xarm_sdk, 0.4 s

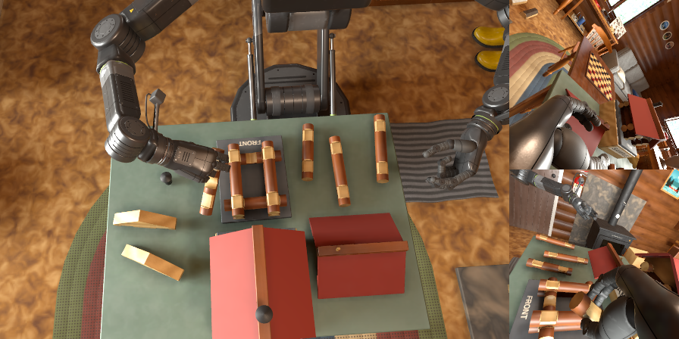R 480 -283 937, -18 32 -93, 42 88 22, 24, tips 15 26 124, 24 65 125, 6 65 125, -10 42 57, -22 41 52. L 544 194 983, 13 -99 -3, -93 -13 35, 42, tips 15 -18 124, 24 -75 125, 7 -76 126, -10 -40 66, -21 -39 59. Base. Camera 854 -219 1850, -36 3 -93, 7 100 0
right.set_servo_cartesian([480.4, -283.2, 937.0, 166.7, -16.8, 158.7])
right.set_gripper_position(215)
right.move_thumb(15.1, 25.8, 124.1)
right.move_index(23.7, 65.1, 125.0)
right.move_middle(5.8, 65.2, 125.2)
right.move_ring(-10.2, 41.8, 56.8)
right.move_little(-21.7, 41.3, 51.7)
left.set_servo_cartesian([543.9, 193.9, 983.0, 94.5, -69.7, 3.3])
left.set_gripper_position(370)
left.move_thumb(14.8, -18.4, 124.2)
left.move_index(24.1, -74.9, 125.3)
left.move_middle(6.6, -75.5, 125.5)
left.move_ring(-9.8, -40.3, 66.2)
left.move_little(-21.2, -39.1, 59.4)
base.move(0.0, 0.0, 0.0)

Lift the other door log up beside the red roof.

right.set_servo_cartesian([493.0, -229.3, 955.3, 163.2, -31.4, 150.9])
right.set_gripper_position(87)
right.move_thumb(16.6, 43.7, 119.2)
right.move_index(22.7, 57.2, 123.1)
right.move_middle(5.5, 55.6, 121.3)
right.move_ring(-10.4, 41.9, 56.8)
right.move_little(-21.5, 42.0, 50.9)
left.set_servo_cartesian([543.7, 193.9, 983.1, 94.4, -69.8, 3.4])
left.set_gripper_position(372)
left.move_thumb(14.5, -17.8, 124.3)
left.move_index(24.0, -75.5, 125.2)
left.move_middle(6.5, -76.1, 125.5)
left.move_ring(-9.9, -40.2, 65.8)
left.move_little(-21.4, -39.5, 59.1)
